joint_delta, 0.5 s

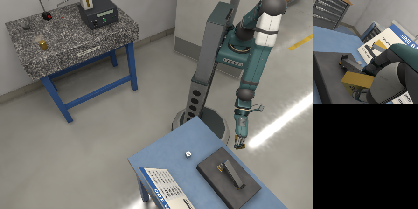R joints 76 38 120 -29 8, 221 -548 176, 15 -22 -96, 13 -96 24, 19, tips 15 29 124, 21 62 125, 4 63 125. Torso joints 793. Base. Camera 68 -1118 1047, -27 55 -79, 89 45 0

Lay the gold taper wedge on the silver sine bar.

R520534440513699485t500519494i499488496m500493497 B500500500
